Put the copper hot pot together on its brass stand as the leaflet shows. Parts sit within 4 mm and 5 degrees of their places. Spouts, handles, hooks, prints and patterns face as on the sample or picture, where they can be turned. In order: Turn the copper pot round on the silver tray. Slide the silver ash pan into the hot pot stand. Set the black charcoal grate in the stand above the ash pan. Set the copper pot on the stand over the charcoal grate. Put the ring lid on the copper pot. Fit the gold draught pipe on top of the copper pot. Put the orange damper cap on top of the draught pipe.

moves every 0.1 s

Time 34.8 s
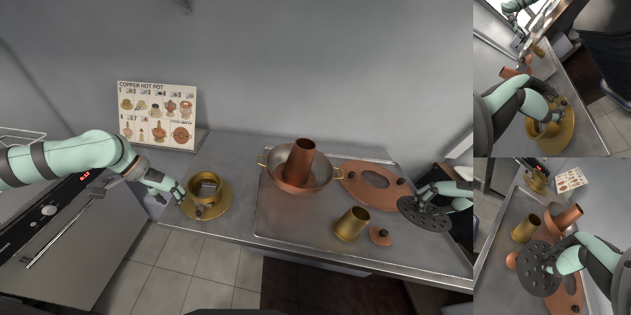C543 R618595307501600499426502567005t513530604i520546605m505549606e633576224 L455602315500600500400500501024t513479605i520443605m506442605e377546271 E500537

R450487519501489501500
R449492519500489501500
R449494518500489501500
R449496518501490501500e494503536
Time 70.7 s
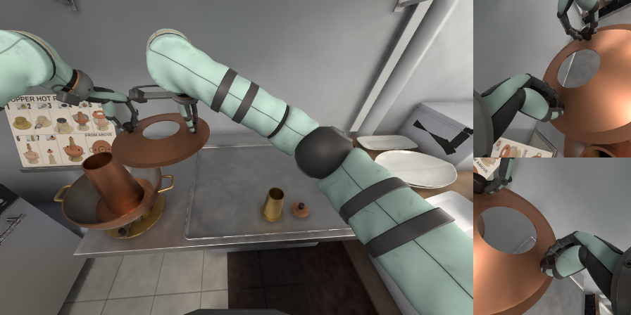C543 R471562348501600501491499600015t512525605i520553605m505553605e545548303 L428562348501600500450501413015t512475605i520449605m505448606e384543273 E500537

B479548549
L505497499500501501500 B482541542
B486532533
B492520521
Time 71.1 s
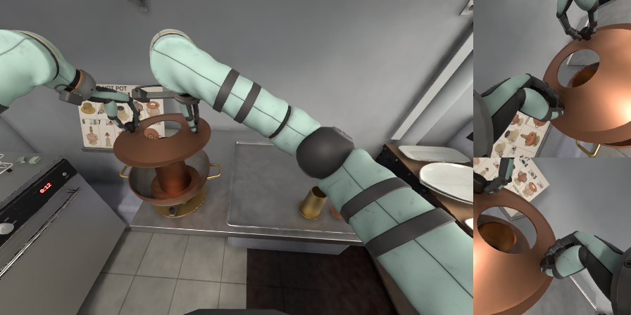C543 R472561348501600501491499600015t513525605i520553605m505553605e543548305 L428562349501600500449501414015t513475605i520449605m505448606e383543273 E500537

B497508508
hold
hold
hold
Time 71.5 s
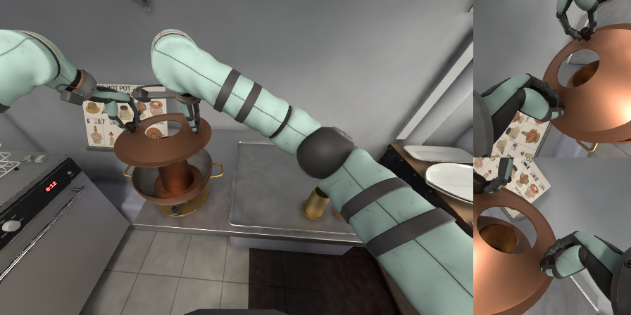C543 R472562348500600500491500600015t513525605i520553605m505553605e539548304 L428562349500600500449500414015t513475605i520448605m505448606e378543271 E500537

hold
hold
hold
R503498499
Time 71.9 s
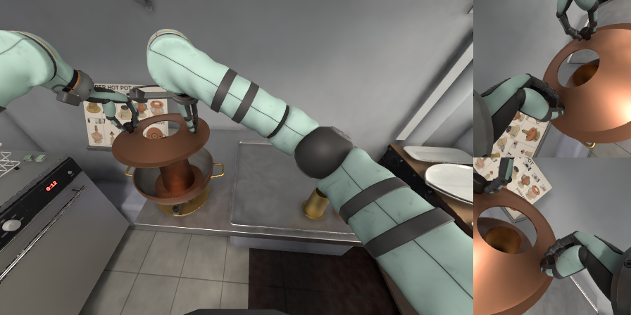C543 R471561348501600501491499600015t513525605i520553605m505553605e539548304 L427562349500600500449500414015t513475605i520448605m505448606e379543271 E500537

hold
hold
R502506496 L502506496
R501516493e507510501 L501515494
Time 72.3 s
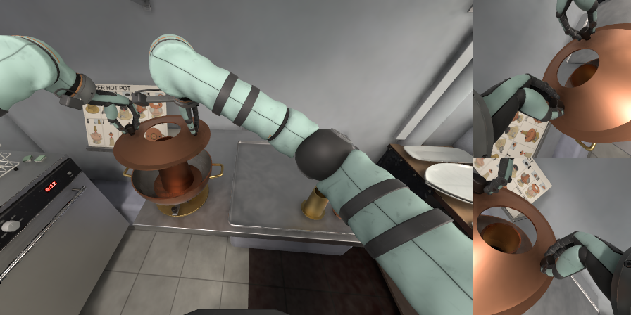C543 R471564347500600501491499600015t513525605i520553605m505553605e539549304 L427564348500600500449500414015t513475605i520449605m505448606e378543270 E500537

R501523494501500501500e510509503 L501522495501500501500
R502527497e509513502 L501527497
R503530498e505517501 L502530498
R502532499e503520499 L502531499
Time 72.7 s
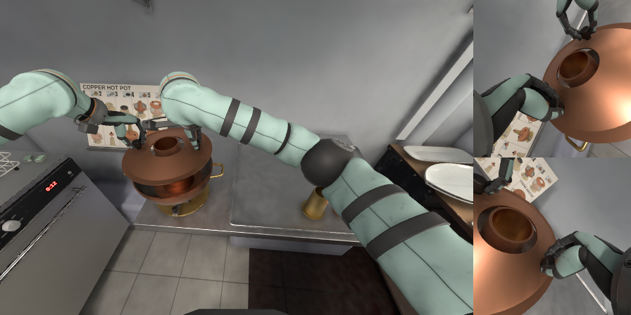C543 R472578347500600502491498600015t513525605i520553605m505553605e543555305 L428578347499600501449500414015t513475605i520448605m505448606e376548268 E500537

R502531499 L501530499
R501526498 L501527498
R501518497 L501519498
R501510498 L501510498
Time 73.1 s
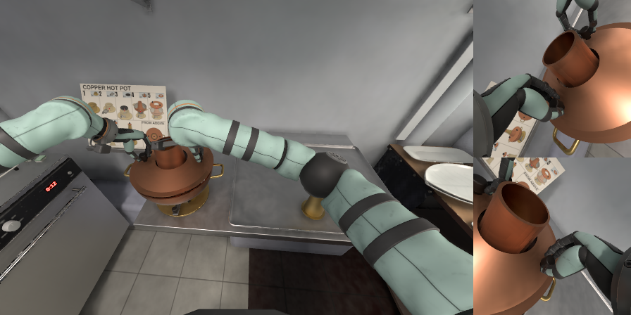C543 R471589347499600501491499600015t513525605i520553605m505553605e545563304 L428589347499600501449500414015t513475605i520449605m505448606e376553266 E500537

R502507498t502511497m500494498 L502506498
R502506498 L502505498
L501502499
R501499499
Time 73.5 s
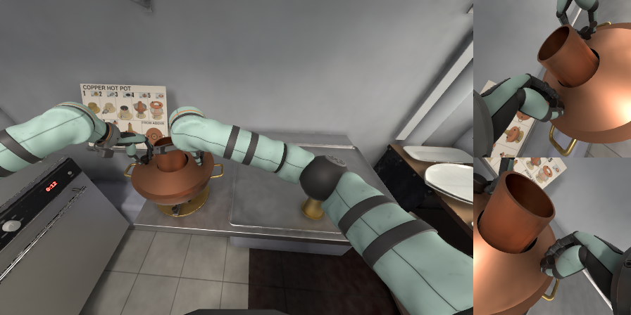C543 R471592347500600501491499600015t513525605i520553605m505553605e545565304 L428591348499600501449500414015t513475605i520449605m505448606e375555267 E500537

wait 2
Rt501506498i500497499m500497499 Lt500494499i500503500m500504499
Rt500499500i500499500m500499500 Lt500499500i500500501m500501500
R501497498i500501500m500501500 Lt500501500i500499500m500499500
Rt500499500i500502500m500502500 L501497498t500501500i500498500m500498500
R501497499t500498500i500503500m500503500 Lt500502499i500497499m500497499
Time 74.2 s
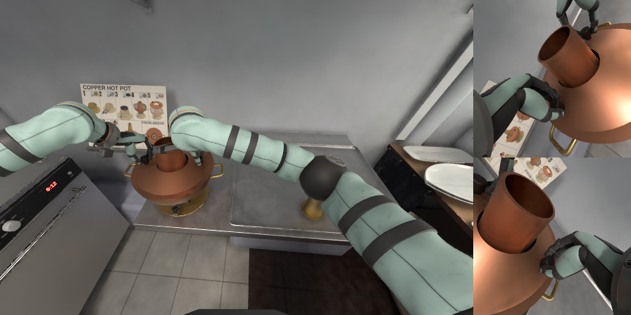C543 R471591347500600501491499600019t513523605i520554605m506555605e545565304 L428591347499600501449500414019t512477605i520447606m505446606e375555266 E500537

R501496499t500498500i500503500m500503500 L501495499t500503500i500497500m500497500
R502492498t500492500i500508500m500508500 L501489499t500508500i500491500m500492500
R502487498i500508500m500508500 L501481499t500512500i500487500m500487500
R501481499 L502470499500501499500t500516500i500483500m500483500
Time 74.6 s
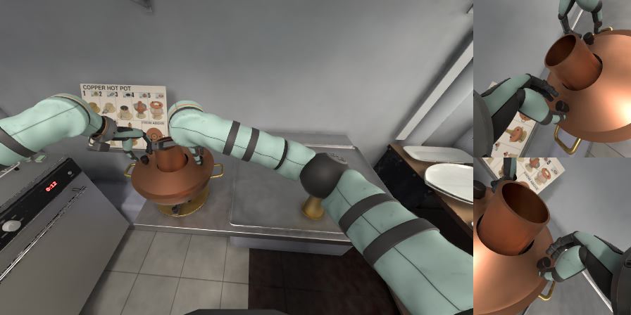C543 R471587347499600501491499600033t513517605i520562606m506562606e545563304 L428585348499600501449500414037t512486605i520437606m505436606e376553267 E500537

R502478499 L504462498499501499500t500518499i500482499m500482499
R506481500 L507458498499501499500t500517500i500483500m500483500
R511485502500499500500 L512458498499501499500
R521487506500498500500 L519463497499501498500m500494500
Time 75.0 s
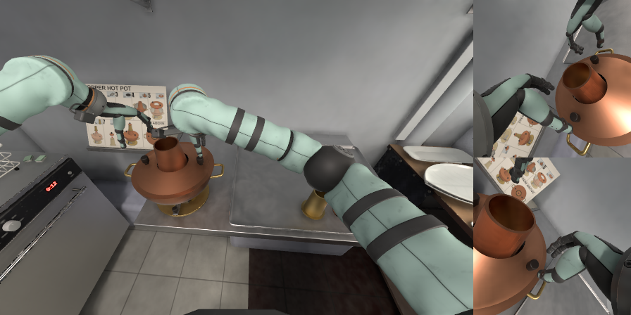C543 R475580348500600501490499599036t513515605i520563606m506564606e546559305 L431568347501600499448500415074t512504605i520418606m505418606e378546270 E500537

R531488510500497500500 L526470496499501498500
R538489512499496500500 L534480496499501499500
R541490513500495500500 L541488495499502499500
R542492513500496500500 L547497493499502498500
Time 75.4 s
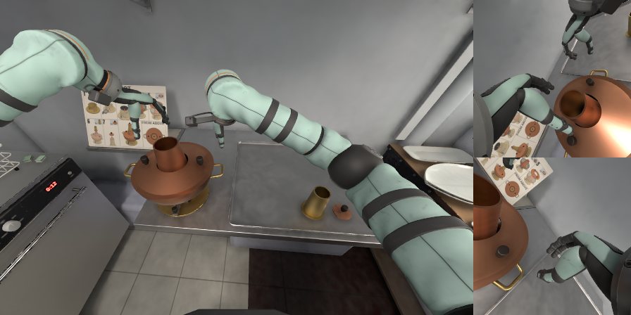C543 R491576354499600501484499599036t513515605i520564606m506564606e559560306 L447561345503600497446500416076t512505605i520417606m505417606e383543277 E500537

R541492513500496500500 L551505493499501497500
R541493512500496500500 L553510493499502497500
R542494511500496499500 L554514492499502498500
R543495510500496499500 L553516492499502498500
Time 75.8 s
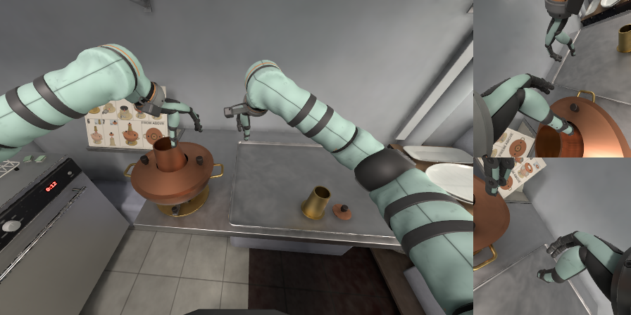C543 R509574360500600501478499597036t513515605i520564606m506564606e573561305 L470567343506600495444500417076t512505605i520417606m505417606e392544287 E500537

R543496508500496500500 L553517492499502497500
R544498505499496500500 L553517492499502497500
R544500503499495500500 L552517491498502498500
R544501501500495500500e527510488 L552517491498501498500
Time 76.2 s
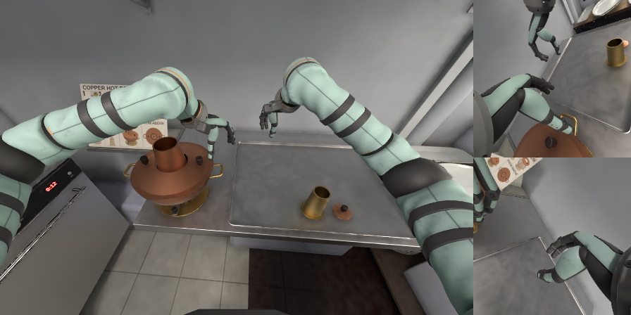C543 R528574362499600500471500596036t513515605i520564606m506564606e586563301 L493575339509599492441499419076t512505605i520417606m505417606e405548297 E500537

R544501499500496500500e526511487 L552516491499501497500
R543502497500496499500 L551517491499502497500
R542504495500496499500 L551517490499502497500
R542505493500496500500 L551516490499502497500
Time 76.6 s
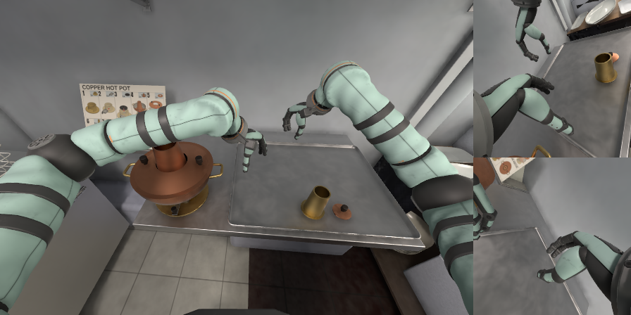C543 R547576361500600501464499593036t513515605i520564606m506564606e599567293 L516583335513599490439499420076t512505605i520417606m505417606e422552304 E500537

R542506492500496500500 L551517489499502498500e544516507
R541508491499496499500 L551517489499502498500
R540510491499496499500 L550517489499501497500
R537512492500496500500e516512482 L549517490499501497500
